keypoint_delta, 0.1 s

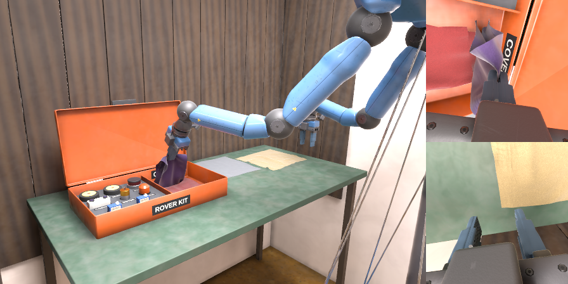R 500 394 1590, -1 100 0, -64 -1 77, 50. L -163 346 1173, -34 85 41, -54 -53 65, 3. Base. Camera 492, 0 24 97, 100 -1 0

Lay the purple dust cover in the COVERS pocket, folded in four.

R500500500 L517511480497497503502502497
